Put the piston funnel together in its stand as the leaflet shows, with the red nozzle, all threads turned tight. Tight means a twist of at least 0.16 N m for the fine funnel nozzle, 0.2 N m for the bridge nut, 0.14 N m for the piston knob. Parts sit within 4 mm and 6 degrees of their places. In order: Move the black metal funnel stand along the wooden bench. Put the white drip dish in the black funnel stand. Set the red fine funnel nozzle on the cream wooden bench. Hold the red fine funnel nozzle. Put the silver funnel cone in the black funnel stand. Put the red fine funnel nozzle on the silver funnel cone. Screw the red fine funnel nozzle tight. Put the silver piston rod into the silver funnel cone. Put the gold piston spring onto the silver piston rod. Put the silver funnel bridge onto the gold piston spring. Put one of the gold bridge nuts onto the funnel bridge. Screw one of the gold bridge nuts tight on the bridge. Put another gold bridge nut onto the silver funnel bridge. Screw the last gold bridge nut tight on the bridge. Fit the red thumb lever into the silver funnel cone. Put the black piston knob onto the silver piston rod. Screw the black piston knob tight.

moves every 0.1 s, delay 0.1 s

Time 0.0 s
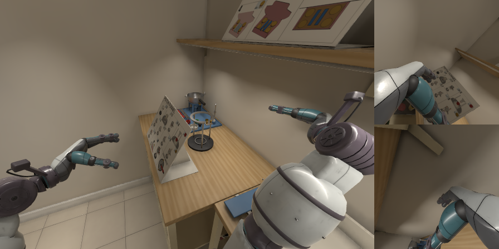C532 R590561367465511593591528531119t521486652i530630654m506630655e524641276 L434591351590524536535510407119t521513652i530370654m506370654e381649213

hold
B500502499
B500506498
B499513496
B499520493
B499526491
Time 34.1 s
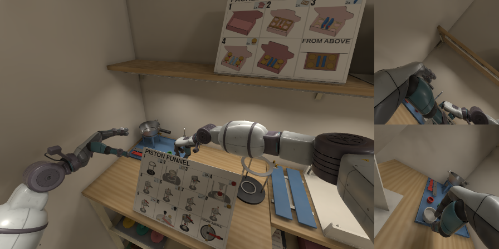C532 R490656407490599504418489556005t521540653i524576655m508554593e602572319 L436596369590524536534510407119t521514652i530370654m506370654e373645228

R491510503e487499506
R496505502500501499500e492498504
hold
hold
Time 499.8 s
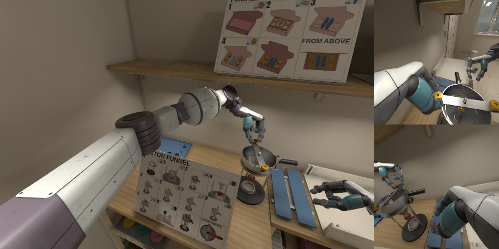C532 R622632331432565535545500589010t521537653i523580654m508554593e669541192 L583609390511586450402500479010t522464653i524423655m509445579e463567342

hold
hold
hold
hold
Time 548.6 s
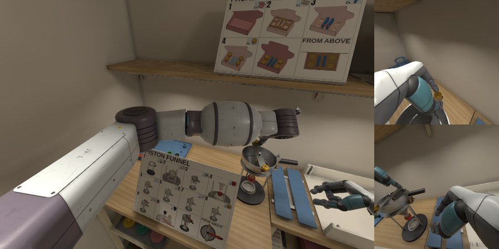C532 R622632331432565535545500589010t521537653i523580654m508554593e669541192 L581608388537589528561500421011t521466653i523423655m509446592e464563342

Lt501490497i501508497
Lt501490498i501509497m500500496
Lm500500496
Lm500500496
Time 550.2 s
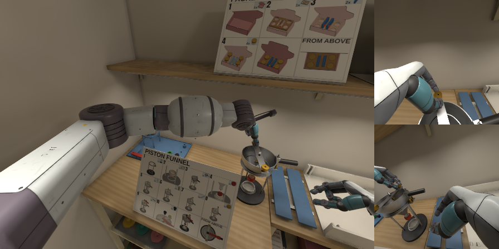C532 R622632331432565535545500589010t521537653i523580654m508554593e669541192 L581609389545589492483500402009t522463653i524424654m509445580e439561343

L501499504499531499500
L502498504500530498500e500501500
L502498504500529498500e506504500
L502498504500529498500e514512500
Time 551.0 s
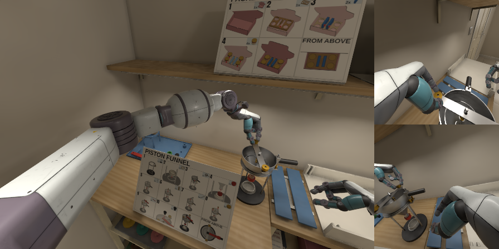C532 R622632331432565535545500589010t521537653i523580654m508554593e669541192 L582608390524589460415499448009t522463653i524424654m509444579e445567343

L504499501500527499500
L503499501500521500500
L501499500500512500500
hold
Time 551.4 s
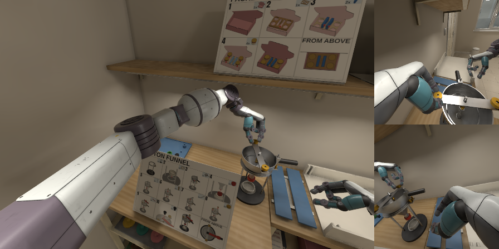C532 R621632331432565535545500589010t521537653i523580654m508554593e669541192 L582609390510589455402500479009t521463653i524424654m509444579e462570341

hold
hold
hold
Lt500494499i501506499
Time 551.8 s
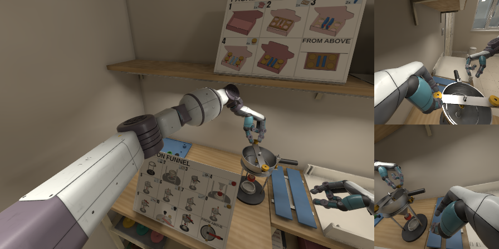C532 R622632331432565535545500589010t521537653i523580654m508554593e669541192 L582608390509588454402500481009t521463653i524423655m509444579e465569341

Lt500499500i500501500
Lt500501500i500499500
hold
Lt500501500
Lt500501500i500499500
Lt500502500i500498500
hold
Lm500501503
Lm500502508
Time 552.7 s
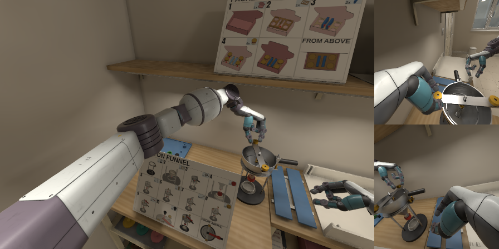C532 R622632331432565535545500589010t521537653i523580654m508554593e669541192 L582608390509588454402500481014t521466654i523420655m509444579e465569341

Li499499500m500502509
Lm499501508
L500500501500496500500t501500500i500499500m499500506e492497501
L498500501500483501500m500500503e467497504
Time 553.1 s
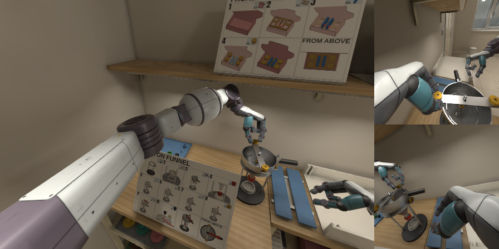C532 R622632331432565535545500589010t521537653i523580654m508554593e669541192 L582608390509588454402500481014t521466654i523419655m509446589e465569341

L496499500500471501500m500500503e446493506
L494500498500467500500t500499500m500499502e443486505
L495499497500469499500e453479503
L497498497500470499500
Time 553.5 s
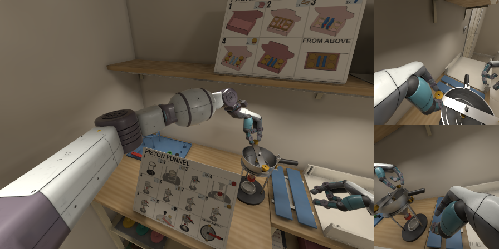C532 R622632331432565535545500589010t521537653i523580654m508554593e669541192 L582608390524589461416499446014t521466654i523418655m509446592e449566343

L499501496500471500500
L499501496500472500500e481482500
L498500496501473500500e487501499
L498501497500473500500e493515499
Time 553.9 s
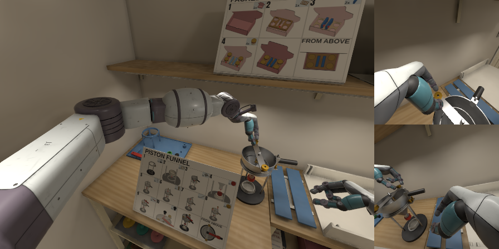C532 R622633331432565535545500589010t521537653i523580654m508554593e669541192 L581608390538588473444499417014t521466654i523418655m508445593e437556344

L498501497500471500500
L499500497500467501500
L500500495501464501500
L502500494501458502500
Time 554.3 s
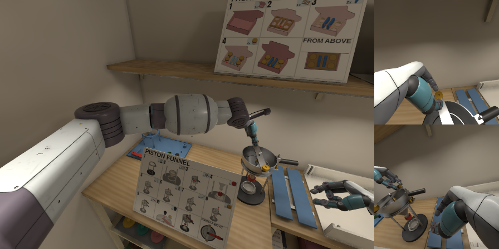C532 R622632330432565535545500589010t521537653i523580654m508554593e669541192 L581608389547588492484499401014t521466654i523418655m508445593e437560343

L502501494500452502500e551501501
L503500495500452502500e560499499
L503500496501457502500e560500496
L503501496501471503500e546501495
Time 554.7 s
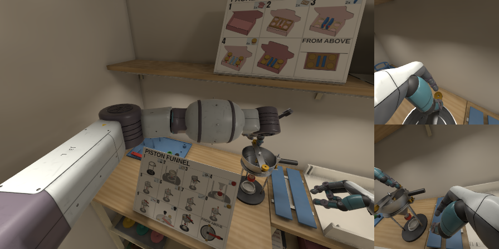C532 R622632331432565535545500589010t521537653i523580654m508554593e669541192 L581608388543588520545498411014t521466654i523418655m508445593e452561343

L501500498500486503500
hold
L498500500500499501500
hold
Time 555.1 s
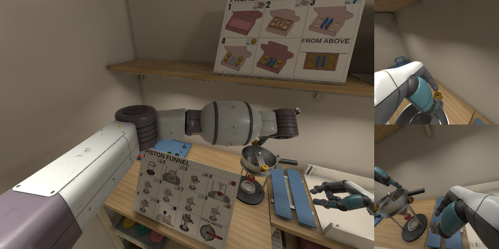C532 R622633331432565535545500589010t521537653i523580654m508554593e669541192 L581608388537588529561500421014t521466654i523418655m508445593e463562342

Lt500498499i500501500
L501501500i500505500
hold
L500500500t500499500i501506500
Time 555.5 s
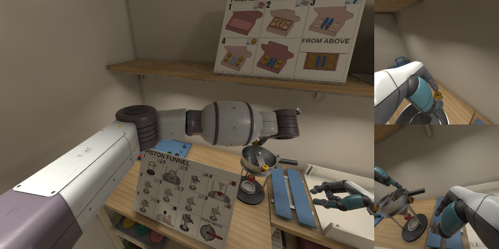C532 R622633331432565535545500589010t521537653i523580654m508554593e669541192 L581608388537588529562500421012t522466653i523421655m508445593e464562342

Lt500501500
Lt500497500i500504499
Lt501492499i501506498m500500497
Lt501489497i501508497m500501496
hold
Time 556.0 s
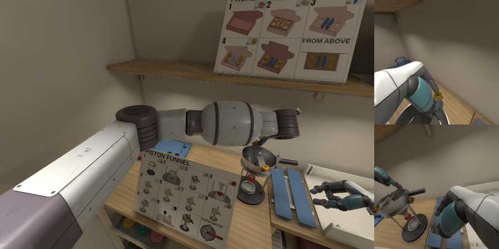C532 R622632331432565535545500589010t521537653i523580654m508554593e669541192 L581608388537588529562500421011t522466653i524424655m508445592e464562342

Lt500490498i501510498m500500496
Lm500500496
Lt501490498m500500496
Lm500500496
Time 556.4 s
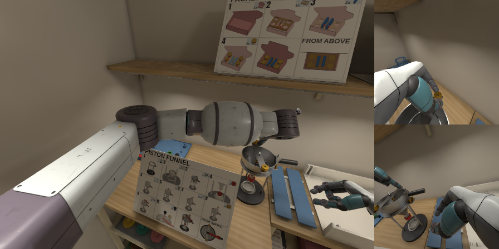C532 R622632331432565535545500589010t521537653i523580654m508554593e669541192 L581608388537588529562500421009t521464653i524424655m509446587e464562342

L500500501500506500500
L499500501500515500500m500500496
L498500503500523499500e467497504
L497500504499528499500i502510497m500499497
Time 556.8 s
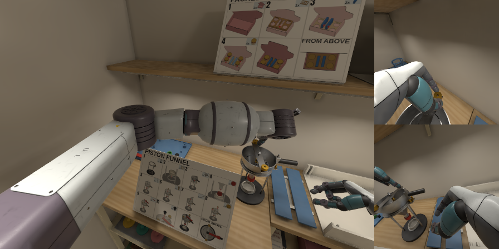C532 R622633331432565535545500589010t521537653i523580654m508554593e669541192 L581608388539589526554501416009t521464653i523424655m509446582e460562343

L498500504499530499500
L498500504500531499500e462499501
L499500504500531499500e465497500
L499499504500531499500e470498499
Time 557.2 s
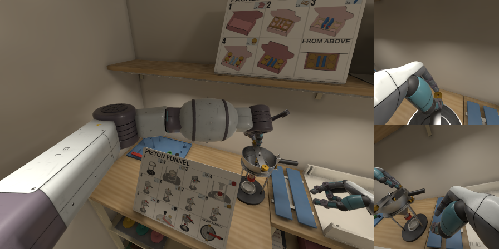C532 R622632331432565535545500589010t521537653i523580654m508554593e669541192 L581608389545589508517500401010t522464653i524424655m509445580e446561344

L500499504499531498500e475500499
L500500503499531498500e481499499
L500500504499531498500
L501499504500530498500
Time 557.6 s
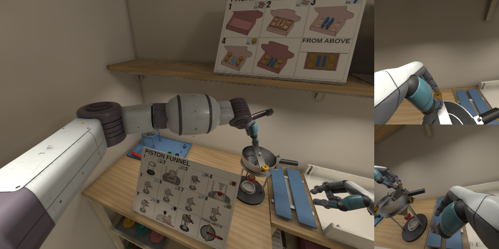C532 R622632330432565535545500589010t521537653i523580654m508554593e669541192 L581608389544589488474500403009t522464653i524424655m509445580e437559343

L502499504500529498500e502501500
L502499504500529499500e509505500
L502499504500529499500e517514499
L503500503499529499500e525523499
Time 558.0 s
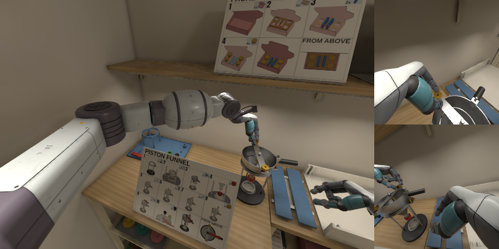C532 R622632331432565535545500589010t521537653i523580654m508554593e669541192 L582608390535589471437500422010t521464653i524424655m509445580e438560343

L503499503499530499500
L504499502499531499500
L504499501500530499500
L504499501500526499500
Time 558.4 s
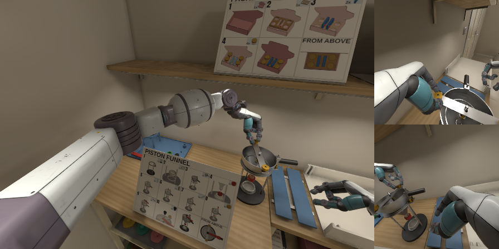C532 R622632330432565535545500589010t521537653i523580654m508554593e669541192 L582608390521589459411500455010t522464653i524424655m509445580e450568342

L502499500499519500500
L501499500499510500500
hold
hold
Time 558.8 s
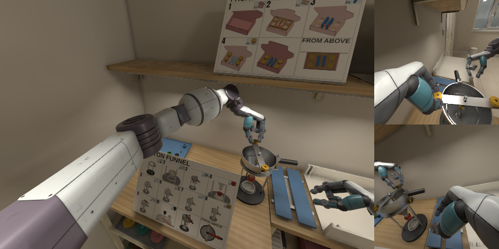C532 R621632331432565535545500589010t521537653i523580654m508554593e668541192 L582608390509588454402500480010t522464653i524424655m509445580e464569341

hold
Lt502490498m500499499
Lt502492499i501508498
Lt501497499i500503499m500500499
Lt500500499i500499500m500501501
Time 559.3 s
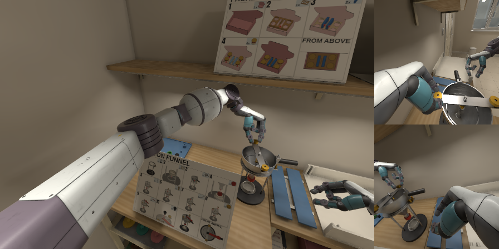C532 R622632331432565535545500589010t521537653i523580654m508554593e669541192 L583608390509588454402500481010t522464653i524424655m509444579e465569341

Lt500501500
Lt500501500i500499500
Lt500501500
Lt500503500i500498500
Li500497500
Lt500502500i500498500
Lt500499500i499497499m500501506
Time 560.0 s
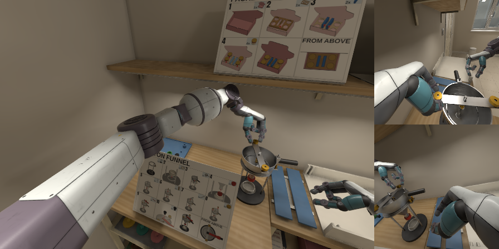C532 R622632331432565535545500589010t521537653i523580654m508554593e669541192 L583608390509588454402500481016t521468653i524420656m509445580e465569341

Lt500498500m500500507
Li499499499m500500507
L500500500500499500500m500499505
L498500500500487501500t500499500i500501500e473497504
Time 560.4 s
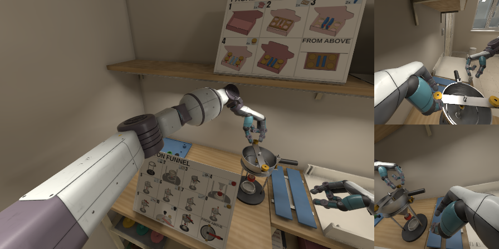C532 R622632331432565535545500589010t521537653i523580654m508554593e669541192 L583608390509588454402500481015t522467653i523418654m509445587e465569341

L496500500500473501500m500500503
L494499499500467500500m500500503e442485506
L495499497500469499500e451478504
L497498497501470499500m500500502e462472502
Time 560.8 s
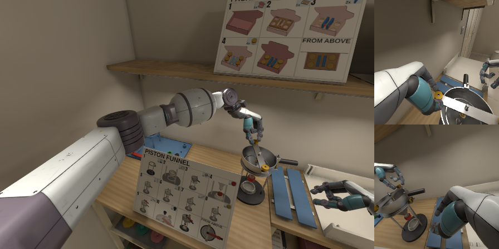C532 R622632331432565535545500589010t521537653i523580654m508554593e669541192 L582609390523588459414499448014t522466653i523418655m509445591e450567343

L498501497500471500500
L499500497500472500500e479477501
L498501496500473500500e486494500
L498502496500473500500e491514499
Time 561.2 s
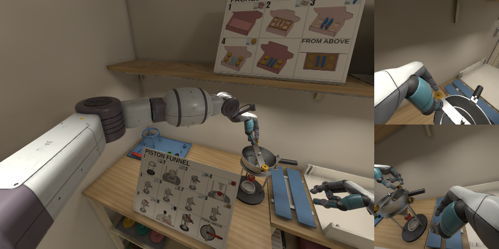C532 R622633331432565535545500589010t521537653i523580654m508554593e669541192 L581608390537588472442499419014t521466653i523418655m509445592e438556344

L498499497501471500500e498526498
L499501496501466501500e508525498
L500501495501462501500e518515500
L502499495501457501500e532505501
